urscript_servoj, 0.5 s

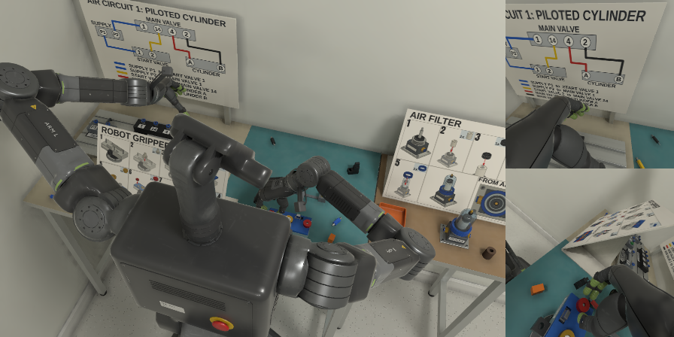R joints 46 36 -64 110 77 -68 -34, 343 -40 94, 0 -1 -100, -9 100 -1, 29, tips 15 25 124, 23 69 125, 6 69 125, -10 41 66, -21 39 60. L joints -41 124 21 111 49 -24 125, 532 302 271, 29 -51 -81, -86 -50 0, 96, tips 15 12 123, 21 -106 124, 4 -106 125, -13 -107 122, -28 -104 102. Torso joints 379. Base. Camera -355 -198 1159, 61 19 -77, 30 -95 0
servoj([0.8090, 0.6305, -1.1138, 1.9222, 1.3355, -1.1826, -0.5986]) # right
rq_move(178) # right
set_thumb([0.015, 0.025, 0.124]) # right
set_index([0.023, 0.069, 0.125]) # right
set_middle([0.006, 0.069, 0.125]) # right
set_ring([-0.010, 0.041, 0.066]) # right
set_little([-0.021, 0.039, 0.060]) # right
servoj([-0.7189, 2.1623, 0.3727, 1.9342, 0.8470, -0.4118, 2.1742]) # left
rq_move(0) # left
set_thumb([0.015, 0.012, 0.123]) # left
set_index([0.021, -0.106, 0.124]) # left
set_middle([0.004, -0.106, 0.125]) # left
set_ring([-0.013, -0.107, 0.122]) # left
set_little([-0.028, -0.104, 0.102]) # left
set_torso([0.379])
set_base([0.000, 0.000, 0.0000])

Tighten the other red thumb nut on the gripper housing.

servoj([0.9764, 0.3926, -1.2283, 1.5481, 1.6660, -1.6263, -1.5476]) # right
set_ring([-0.010, 0.041, 0.065]) # right
servoj([-0.7179, 2.1614, 0.3727, 1.9362, 0.8464, -0.4129, 2.1744]) # left
